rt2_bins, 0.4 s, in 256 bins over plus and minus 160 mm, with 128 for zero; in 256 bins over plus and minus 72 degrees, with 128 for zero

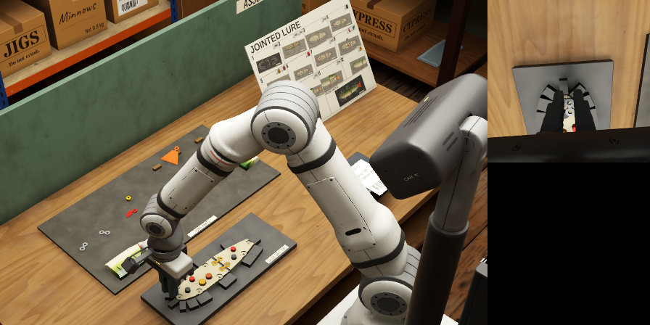R 459 212 66, 0 -1 -100, 100 1 0, 12. Base. Camera -351 843 1312, 52 -55 -66, -73 -69 0

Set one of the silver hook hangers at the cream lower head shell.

0 124 130 123 128 128 128 233 128 128 128
